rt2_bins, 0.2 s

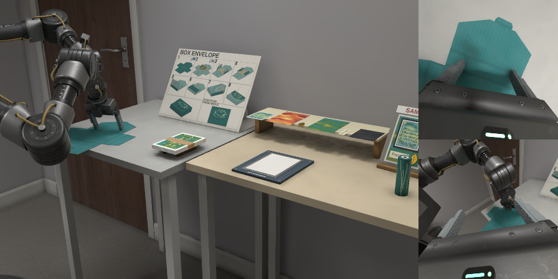R 451 -97 293, 4 98 -21, 100 -5 -6, 110. L 584 152 16, 26 28 -92, 74 -67 0, 100. Base. Camera 223 -1683 576, 37 87 -33, 91 -40 -3

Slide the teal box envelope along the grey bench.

0 128 128 128 128 128 128 0 128 128 128 128 128 128 23 128 128 128
